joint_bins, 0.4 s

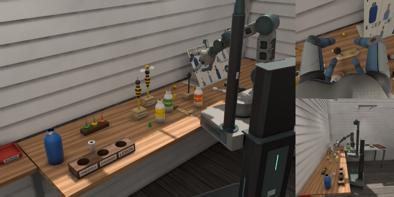R joints 77 -104 -4 130 13 7 156, 535 -18 238, 73 13 -67, -44 -65 -61, 80, tips 0 -49 157, 49 0 157, 0 49 157, -49 0 157. Torso joints 579. Base. Camera -1090 977 859, 85 -34 -41, -38 -92 -3

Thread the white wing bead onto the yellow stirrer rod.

139 168 153 126 111 107 127 127 128 128 128 128 128 128 128 128 128 128 128 128 128 128 128 128
